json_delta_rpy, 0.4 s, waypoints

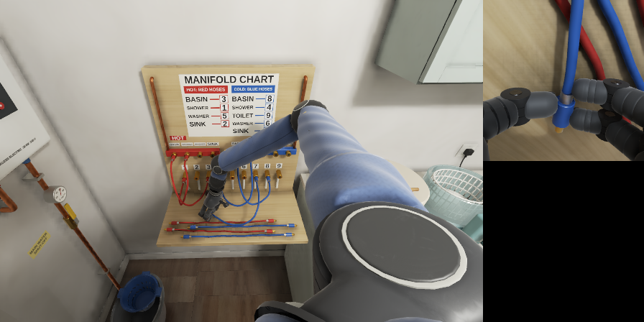R 759 -544 22, 20 10 -98, -15 99 7, 10, tips 0 -16 157, 15 16 159, -15 16 160. Base. Head -48 37. Camera 116 -76 965, 53 -59 -60, -74 -67 0

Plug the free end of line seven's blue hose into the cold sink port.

{"arm": {"position": {"x": -54.4, "y": 56.0, "z": 5.2}, "rotation": {"roll": 0.0, "pitch": 0.0, "yaw": 0.1}, "grip": 0.00, "thumb": {"thumb_x": 0.0, "thumb_y": 8.0, "thumb_z": -4.1}, "index": {"index_x": 0.0, "index_y": -8.0, "index_z": -3.2}, "middle": {"middle_x": 0.0, "middle_y": -8.9, "middle_z": -3.8}}, "base": {"forward": -0.1, "left": 0.0, "turn_left": 0.0}}
